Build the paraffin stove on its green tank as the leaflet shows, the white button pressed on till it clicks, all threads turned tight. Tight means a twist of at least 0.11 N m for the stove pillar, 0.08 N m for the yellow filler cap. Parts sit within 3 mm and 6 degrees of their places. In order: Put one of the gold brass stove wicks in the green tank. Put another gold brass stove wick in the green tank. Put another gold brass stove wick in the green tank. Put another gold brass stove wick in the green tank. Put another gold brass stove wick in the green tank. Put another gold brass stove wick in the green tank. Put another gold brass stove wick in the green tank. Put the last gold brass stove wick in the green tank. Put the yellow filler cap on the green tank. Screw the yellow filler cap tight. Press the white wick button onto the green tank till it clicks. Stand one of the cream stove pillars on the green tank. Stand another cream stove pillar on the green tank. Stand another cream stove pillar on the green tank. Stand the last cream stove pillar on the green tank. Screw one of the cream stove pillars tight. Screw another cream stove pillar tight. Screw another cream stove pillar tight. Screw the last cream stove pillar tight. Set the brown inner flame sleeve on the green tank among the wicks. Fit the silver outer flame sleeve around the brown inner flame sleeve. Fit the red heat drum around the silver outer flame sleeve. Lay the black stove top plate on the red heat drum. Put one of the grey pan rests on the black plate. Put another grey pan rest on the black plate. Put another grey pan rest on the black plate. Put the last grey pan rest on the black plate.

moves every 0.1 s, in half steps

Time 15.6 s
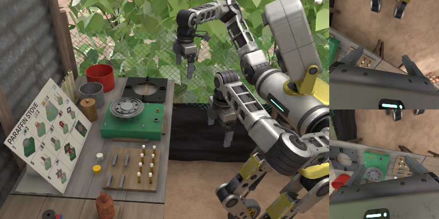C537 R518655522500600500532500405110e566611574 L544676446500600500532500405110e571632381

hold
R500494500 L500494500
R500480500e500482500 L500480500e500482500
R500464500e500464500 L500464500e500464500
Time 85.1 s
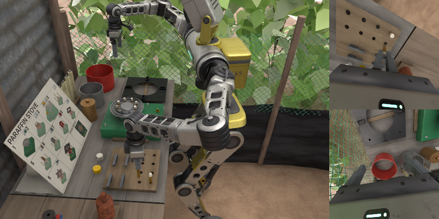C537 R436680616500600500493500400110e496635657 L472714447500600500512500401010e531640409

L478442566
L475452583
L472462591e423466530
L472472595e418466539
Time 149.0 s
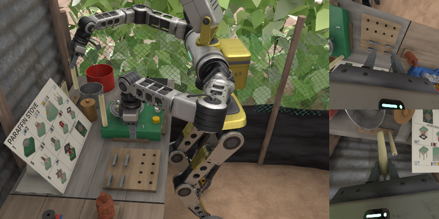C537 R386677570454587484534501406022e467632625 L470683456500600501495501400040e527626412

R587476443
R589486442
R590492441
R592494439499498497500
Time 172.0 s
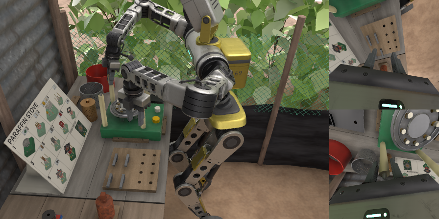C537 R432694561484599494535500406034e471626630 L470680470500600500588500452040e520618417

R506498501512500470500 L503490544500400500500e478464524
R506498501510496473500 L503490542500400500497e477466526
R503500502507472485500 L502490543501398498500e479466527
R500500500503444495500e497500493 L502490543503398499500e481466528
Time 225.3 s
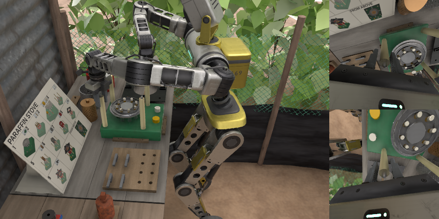C537 R477694557499600500406500467034e469630629 L429694517500600500554500584034e477624465

R500500500500388500500 L500500500500388500500
R500500500500388500500 L500500500500388500500
R498500499500388500500e501502503 L500500500500388500500
R500500500501388498500 L500500500500388500500e505478510
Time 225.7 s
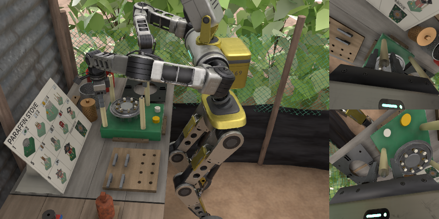C537 R477694558499600500472500404034e469632629 L429694517500600500463500593034e477621466

R500500500501388498500 L502500501500390500500
R500500500500388500500 L500500500500390500500
R500500500500388500500 L500500500500388500500
R500500500500388500500e500504500 L500498500500388500500
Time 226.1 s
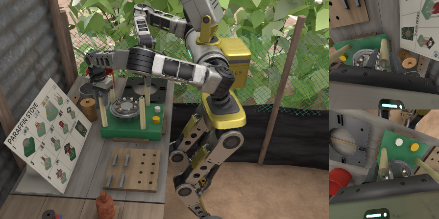C537 R477694558500600500543500410034e469633629 L429694517500600500411500545034e478616469

R500500500500390500500 L500500500500388500500
R500500500500396500500 L500500500500396500500
R500500500500434500500 L500500500500434500500
R500500500500476500500 L500500500500476500500
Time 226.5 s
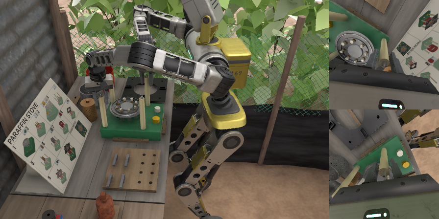C537 R477694558500600500591500459034e469635629 L429694517500600500403500476034e479613472

hold
R500500500500500500481 L500500500500500500481
hold
hold
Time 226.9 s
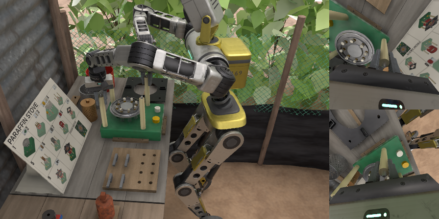C537 R477694557500600500591500460022e469635629 L429694517500600500403500475022e479613472

hold
R500500500500508500500 L500500500500508500500
R500500500500548500500e501494503 L500500500500548500504
R500500500500588500500 L500500500500588500500
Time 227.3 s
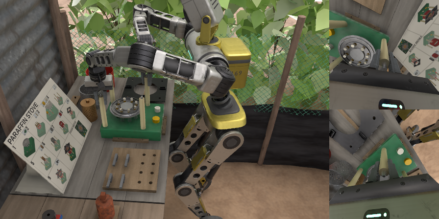C537 R477694558500600500579500439022e469634629 L429694517500600500400500499022e479614471

R500500500500608500500 L500500500500608500500
R500500500500612500500e501490498 L500500500500612500500e496516488
R500500500500612500500 L500500500500612500500
R500500500500610500500 L500500500500612500500
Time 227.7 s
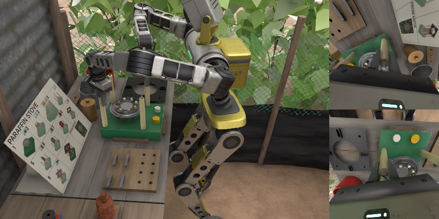C537 R477694558500600500519500402022e469633629 L429694517500600500425500566022e478617468

R501500498500612500500e500492500 L500500500500612500500
R501500498500612500500 L500500500500612500500
R501500498500612500500 L500500500500612500500
R501500498500612500500e500490496 L500500500500612500500
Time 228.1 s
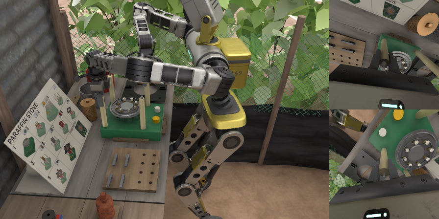C537 R477694558500600500440500420022e469632629 L429694517500600500498500600022e477622466

R501500498500612500500 L500500500500612500500
R501500498500612500500 L500500500500612500500e498510496
R499500497500612500500 L501500498500612500500
R499500497500610500500 L501500498500612500500
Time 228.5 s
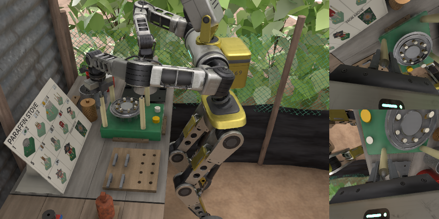C537 R477694558500600500400500501022e469630629 L429694517500600500580500560022e476625464

R499500497500612500500e500490496 L499500497500612500500
R499500497500612500500 L498500499500612500500
R499500497500612500500 L498500499500612500500
R499500497500612500500 L499500497500612500500
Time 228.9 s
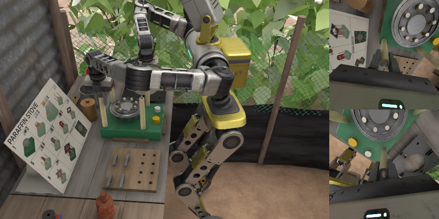C537 R477694558500600500434500575022e470628629 L430694517500600500598500481022e476628463

R499500497500612500500e501488494 L499500497500612500500
R498500496500612500500 L498500499500612500500e500504500
R497500498500612500500 L498500499499612502500
R498500499500612500500 L498500499499612502500
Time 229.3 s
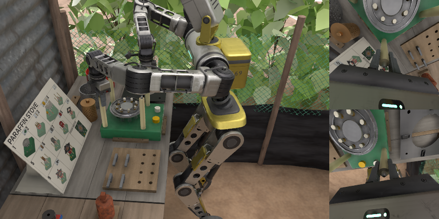C537 R477694558500600500500500600022e470626628 L430694517500600500560500420022e476630463

R498500499500612500500e502488497 L498500499500612500500
R498500499500604500500 L498500499499604502500
R498500499500566500500 L498500499499564502500
R498500499500524500500 L498500499500524500500
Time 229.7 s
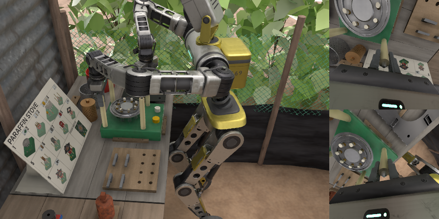C537 R477694558500600500565500576022e470625628 L430694517500600500495500400022e476632462

hold
hold
R498500499500500500512 L498500499499498502512
hold
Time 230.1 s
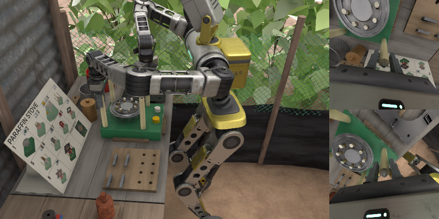C537 R477694557500600500566500576034e470625628 L429694517499600500494499400034e476632462

hold
hold
R502500501500492500500 L502500501500492500500
R502500501500454500500 L500500500501454498500
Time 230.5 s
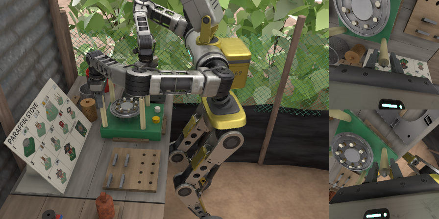C537 R477694557500600500560500580034e470625628 L429694517500600500501500400034e476632462

R499500502500412500500 L500500500501412498500
R499500502500392500500e500504500 L500500500500392500500
R500500500500388500500 L500500500500390500500
R501500498500388500500 L500500500500388500500e501484506
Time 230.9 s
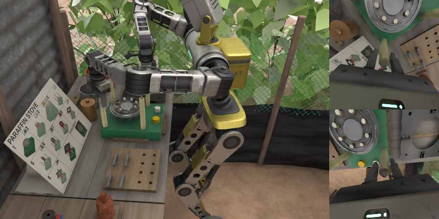C537 R477694558500600500486500599034e470626628 L429694517500600500571500430034e476630463

R500500500500388500500 L499500502500388500500
R499500502500388500500 L500500500500388500500
R500500500500388500500 L500500500500388500500
R500500500500388500500e500504500 L500500500500388500500
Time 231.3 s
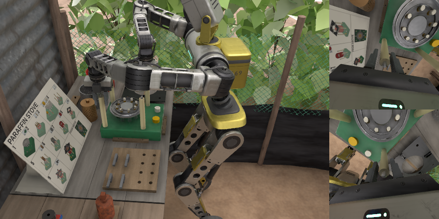C537 R477694558500600500417500556034e469629628 L429694517501600500600499506034e476628464

R500500500500388500500 L502500501500388500500
R500500500500390500500 L500500500500388500500
R500500500500390500500 L500498500500388500500e503480507
R500500500500388500500 L500500500500388500500
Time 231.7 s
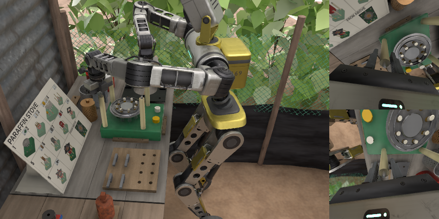C537 R477694558499600500403500476034e469630629 L429694517501600500562500578034e476625465

R500500500500388500500e500502500 L502500501500388500500
R500502500500388500500 L500500500500388500500
R500500500500388500500 L500500500500388500500
R500500500500388500500 L500500500500388500500
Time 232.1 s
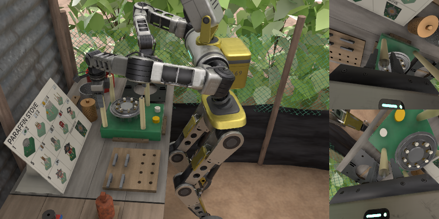C537 R477694558499600500452500412034e469632629 L429694517500600501483500599034e477622466

R498500499500388500500e499504497 L500500500500388500500
R500500500500388500500 L500500500500388500500
R500500500500388500500 L500500500500390500500e505476515
R500500500500390500500 L500500500500390500500
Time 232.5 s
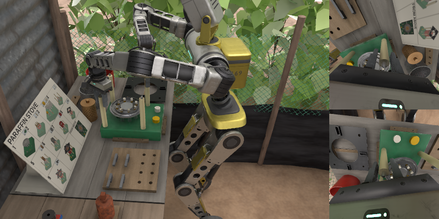C537 R477694558500600499523500403034e469633629 L429695517500600501422500563034e478618468

R500500500500390500500 L500498500500388500500
R500500500500388500500e500502500 L500500500500388500500
R500500500500396500500 L500500500500396500500
R500500500500434500500 L500500500500434500500
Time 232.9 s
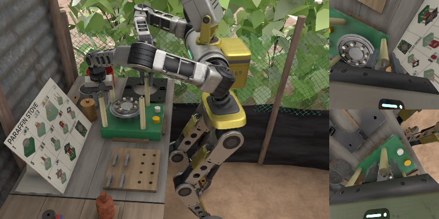C537 R477694558500600499589499455034e469634629 L429694517499600500402499480034e479613471

hold
L500500500500496500500
R500500500500500500481 L500500500500500500481
hold
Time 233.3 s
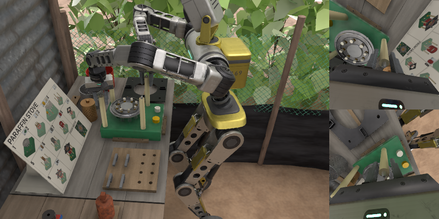C537 R477694558500600499591499459023e469635629 L429694517500600500403500476022e479613472

hold
hold
R500500500500508500500 L498500499500508500500
R500500500500546500500 L500500500500546500500
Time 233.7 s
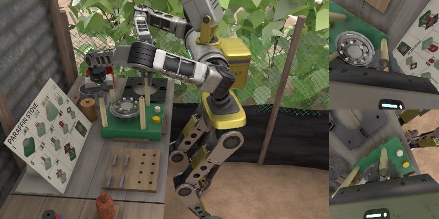C537 R477694558500600499590500457022e469635629 L429694517500600500402500478022e479613471

R500500500500588500504 L500500500500588500500
R500500500500608500500e501490498 L500500500500608500500
R500500500500612500500 L500500500500612500500
R500500500500612500500 L500500500500612500500
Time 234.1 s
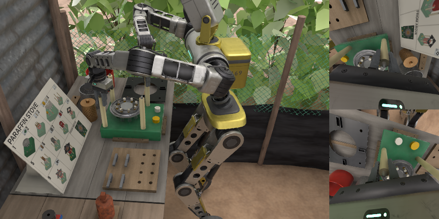C537 R477694558500600500529500404022e469633629 L429694517500600500418500558022e478617468

R500500500500612500500e500492496 L500500500500612500500
R501500498500612500500 L500500500500612500500
R501500498500612500500 L500500500500612500500
R501500498500610500500e499492497 L500500500500612500500
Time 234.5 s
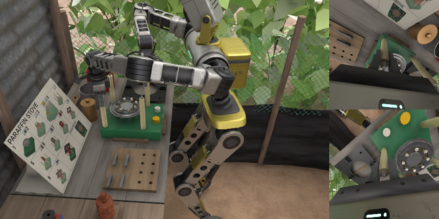C537 R477695558499600500449500414022e469632629 L429694517500600500488500599022e477621466

R501500498500610500500 L500500500500612500500
R501500498500612500500 L500500500500612500500
R501500498500612500500e500490496 L500500500500612500500
R499500497500612500500 L501500498500612500500e500506496
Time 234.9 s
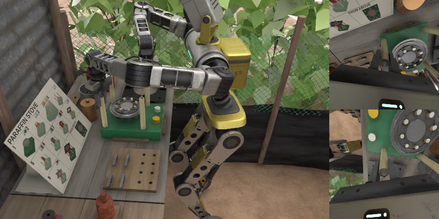C537 R477695558500600500402500480022e469630629 L429695517500600500566500575022e476625465

R499500497500612500500 L499500497500612500500
R499500497500612500500 L498500499500612500500
R499500497500612500500 L499500497500612500500
R499500497500612500500e501488498 L499500497500612500500
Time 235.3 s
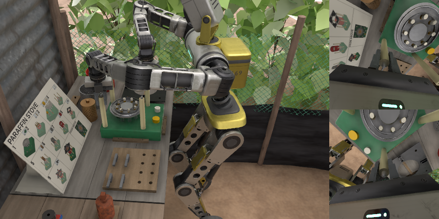C537 R477695558500600501419500559022e469629629 L430695517500600500600500502022e476627464

R499500497500612500500 L498500499500612500500
R499500497500612500500 L498500499500612500500
R498500499500612500500 L498500499500612500500
R498500499500612500500e502488497 L498500499500612500500
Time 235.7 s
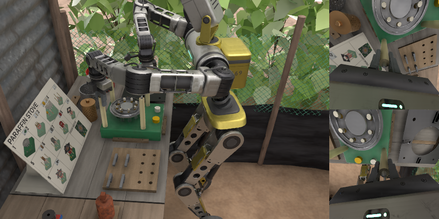C537 R477695558500600500490500599022e470628628 L430695517500600500568500427022e476630463

R498500499500612500500 L498500499500612500500
R498500499500612500500 L498500499500612500500
R498500499500604500500 L498500499500604500500e501500498
R498500499500566500500 L498500499500564500500
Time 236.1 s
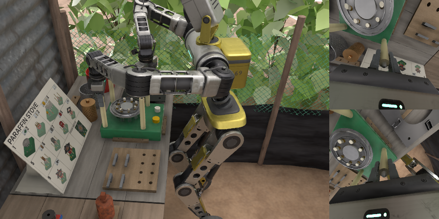C537 R477695558500600500562500579022e470626628 L430695517500600500498500400022e475632462

R498500499500524500500 L498500499500524500500
hold
hold
R498500499500500500512 L498500499500498500512
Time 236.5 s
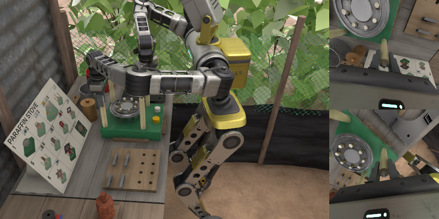C537 R477695558500600500565500576025e470625628 L430695517500600500493500400022e476632462

hold
R500500500
hold
R502500501500492500500 L499500502500492500500
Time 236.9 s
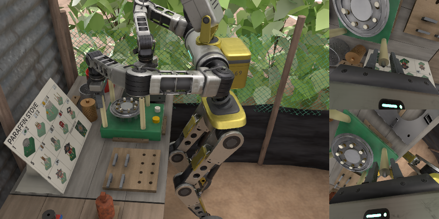C537 R477695557500600500565500576034e470625628 L429695517500600500494500400034e476632462

R500500500500454500500 L499500502500454500500
R500500500500412500500e499504502 L500500500500412500500
R500500500500392500500 L502500501500392500500
R500500500500388500500 L502500501500388500500
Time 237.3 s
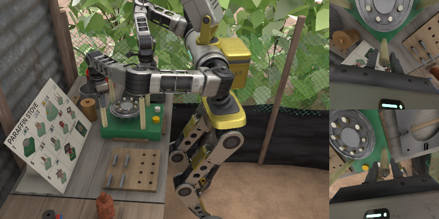C537 R477695557500600500506500600034e470627628 L429695517500600500555500417034e476631463

R500500500500388500500e499504502 L500498500500388500500
R500500500500388500500 L500500500500388500500
R500500500500388500500 L500500500500388500500
R500500500500388500500 L500500500500388500500e502484504
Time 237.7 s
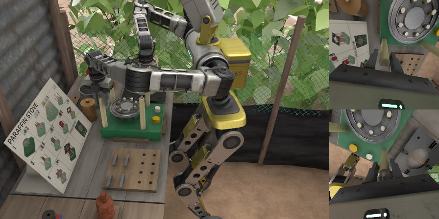C537 R477695557500600501438500579034e469628628 L429695517500600500597499475034e476629463

R499500502500390500500 L500500500500388500500
R502500501500390500500e500506504 L500500500500388500500
R500500500500388500500 L500500500500388500500
R498500499500388500500 L500498500500388500500
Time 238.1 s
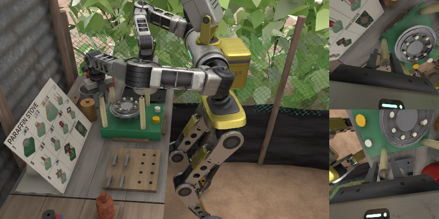C537 R477695558500600501400500497034e469630628 L429694517501600500577499564034e476626464

R500500500500388500500e500504500 L502500501500388500500
R500500500500388500500 L500500500500388500500
R500500500500388500500 L500500500500390500500
R500500500501388498500e501504503 L500500500500388500500e503482507
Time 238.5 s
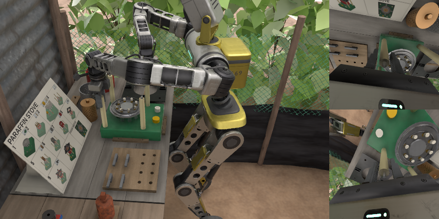C537 R477695558499600500428500431034e469632629 L429694517501600500515500599034e477623465

R500500500500388500500 L500500500500388500500
R500500500500388500500 L500500500500388500500
R500500500500388500500 L500500500500388500500
R500500500500390500500e500502500 L500500500500388500500e505476515
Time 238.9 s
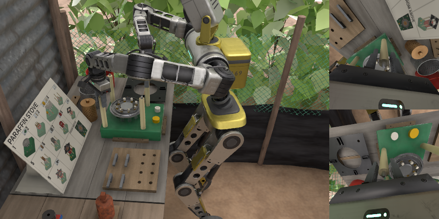C537 R477695558499600500513500401034e469633629 L429695517500600501429500570034e477620467

R500500500500390500500 L500500500500388500500
R500500500500388500500 L500500500500388500500
R500500500500388500500 L500500500500388500500
R500500500500396500500e500502500 L500500500500396500500
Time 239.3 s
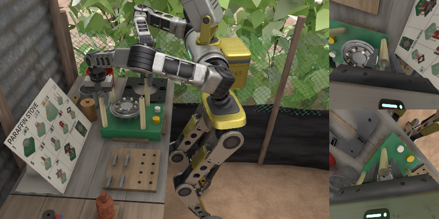C537 R477695558500600499582500442034e469635629 L429695517500600500400500495034e479615470

R500500500500434500500 L500500500500436500500
R500500500500476500500 L500500500500476500500
L500500500
R500500500500500500481 L500500500500500500481
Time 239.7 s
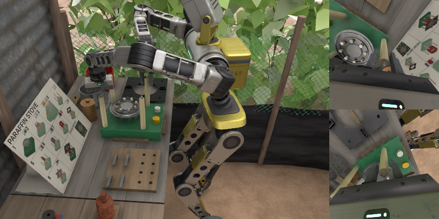C537 R477695558500600499591500459032e469634630 L429695517499600500403499475034e479613471

hold
hold
hold
R500500500500508500500 L500500500500508500500
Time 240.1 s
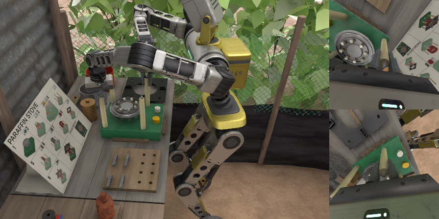C537 R477695558500600499591500459022e469634630 L429695517500600500403500476022e479613471

R500500500500546500500 L500500500500548500500
R500500500500588500500 L500500500500590500504
R500500500500608500500e500492496 L500500500500608500500
R500500500500612500500 L498500499500610500500
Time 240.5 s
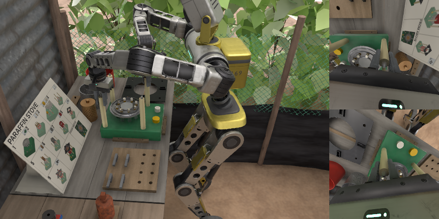C537 R477695558500600499557500418022e469634629 L429695517500600500405500530022e478616469

R500500500500612500500 L500500500500612500500
R500500500500612500500e500490496 L500500500500612500500
R500500500500612500500 L500500500500612500500
R501500498500612500500 L500500500500612500500
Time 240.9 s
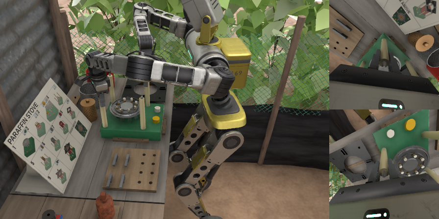C537 R477695558499600500478500403022e469632629 L429695517500600500458500591022e477621466

R501500498500612500500 L500500500500612500500
R501500498500612500500e499492497 L500500500500612500500
R501500498500612500500 L498500499500612500500
R501500498500612500500 L498500499500612500500e500508496
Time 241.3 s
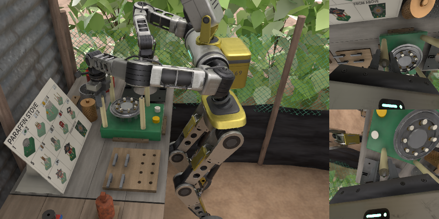C537 R477695558499600501408500461022e469631629 L429695517501600500548500587022e476625465

R499500497500612500500 L500500500500612500500
R499500497500610500500e500490500 L500500500500612500500
R499500497500610500500 L498500499500612500500
R499500497500612500500 L498500499500612500500
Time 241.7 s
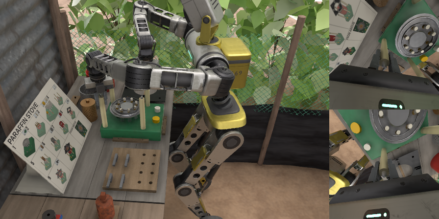C537 R477695558500600501409500541022e469630628 L430695517501600500597500523022e476627464

R499500497500612500500e500490496 L498500499500612500500
R499500497500612500500 L498500499500612500500
R499500497500612500500 L498500499500612500500
R498500499500612500500e502490497 L498500499500612500500
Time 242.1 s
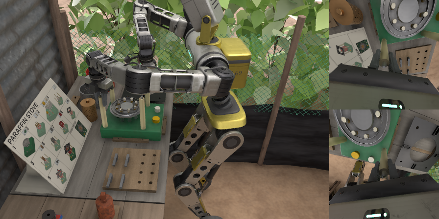C537 R477695558500600500469500595022e469628628 L430695517500600500582500443022e476630463

R498500499500612500500 L498500499500612500500
R498500499500612500500 L498500499500612500500
R498500499500614500500 L498500499500612500500e502500497
R498500499500606500504 L498500499500606500500
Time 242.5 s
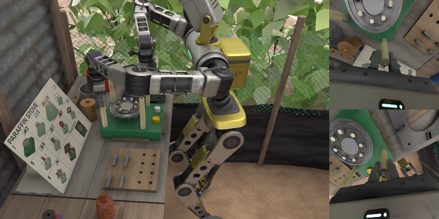C537 R477695558501600500549500587023e470627628 L429695517500600500514500401022e476631462

R500500500502568501500 L502500501500568500500
R501500498502526501500 L503500499500526500500
hold
hold
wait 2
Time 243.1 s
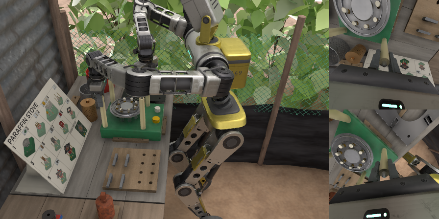C537 R477695558500600500565500576022e470626628 L429695517500600500495500400022e476632462

R501500498500502500512 L501500498500502500512
hold
hold
hold
hold
